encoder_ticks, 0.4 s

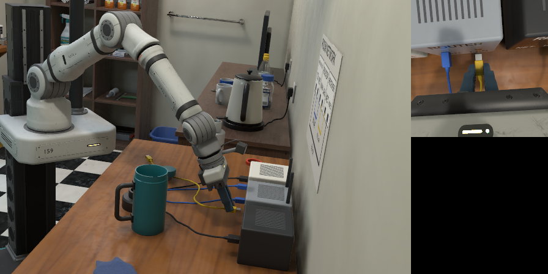R joints -15 52 77 26 31 -52, 759 234 54, 31 32 -90, 72 -70 0, 14. Torso joints 455. Base. Camera 1637 -554 627, -75 58 -31, 59 80 9
1882,2644,2921,2349,2397,1460,14,455,0,0,2048

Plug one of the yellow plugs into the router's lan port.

1876,2659,2890,2335,2409,1481,0,455,0,0,2048
